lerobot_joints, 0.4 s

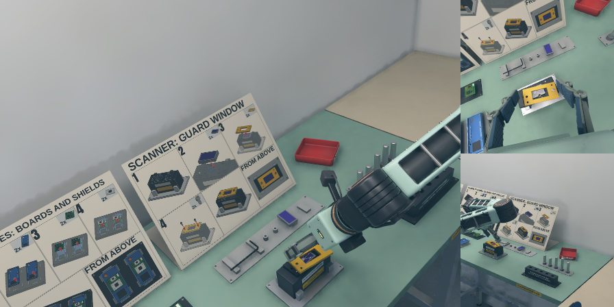R joints 59 70 96 143 72 -76 97, 463 63 121, 56 -1 -83, -9 -99 -5, 93. Torso joints 368. Camera 27 461 793, 71 -41 -57, -59 -79 -16
{"j1.pos": 59.2, "j2.pos": 69.9, "j3.pos": 95.6, "j4.pos": 143.1, "j5.pos": 71.5, "j6.pos": -76.1, "j7.pos": 97.3, "grip.pos": 68, "t1.pos": 367.9}

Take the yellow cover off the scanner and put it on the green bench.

{"j1.pos": 58.6, "j2.pos": 70.1, "j3.pos": 94.6, "j4.pos": 142.9, "j5.pos": 71.0, "j6.pos": -76.0, "j7.pos": 97.6, "grip.pos": 79, "t1.pos": 367.8}
